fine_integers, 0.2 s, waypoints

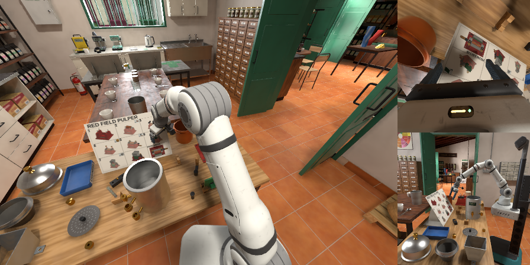R 594 391 176, 28 24 -93, -82 56 -11, 106. Base. Camera 8 152 719, 75 2 -66, 2 -100 0
59374,39112,17561,-13198,24390,1056,10584,0,0,0

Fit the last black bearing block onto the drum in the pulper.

58045,43634,17622,-17964,20470,-82,10584,-23,0,-7
